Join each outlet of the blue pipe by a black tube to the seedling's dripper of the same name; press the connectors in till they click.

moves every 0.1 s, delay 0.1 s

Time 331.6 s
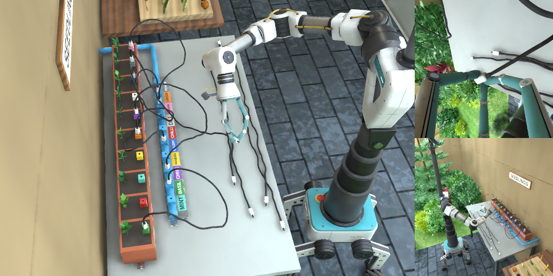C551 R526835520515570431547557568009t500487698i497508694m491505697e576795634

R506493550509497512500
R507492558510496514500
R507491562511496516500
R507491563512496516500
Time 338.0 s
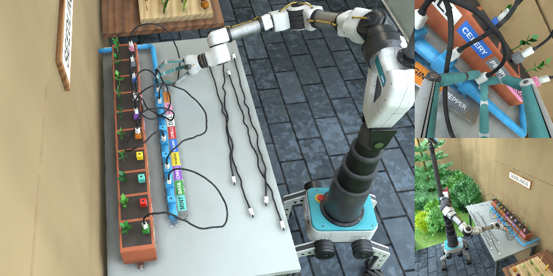C551 R447855621408539498483464592008t500487697i497508694m492506697e596799650

R502511499499500502500t500548474i459466464m555467458
R502512499t500548474e503513495
R502514499t500547474i459465464m555467457e502512494
R502515500e502512494
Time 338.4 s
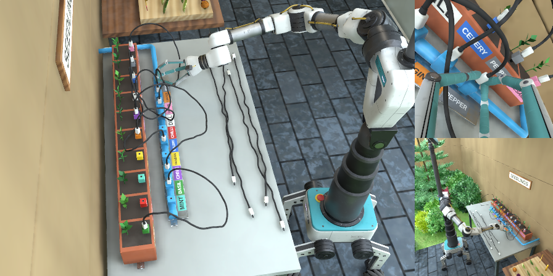C551 R447856621407536497484465592008t500489696i496509694m492506697e597802649

R501517500
R501518500
R501515500
hold
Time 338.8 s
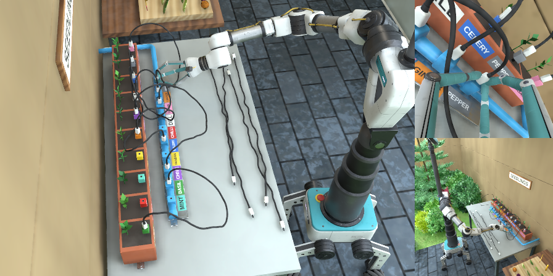C551 R447857621407536497484465592008t500489696i496510694m492507697e597805648

hold
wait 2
R501506500t500542479i463467469m551468463e502505499
R500499499t500539481i466469473m547470467e503505499
R500496499t500537483i469470476m545472470e502503500
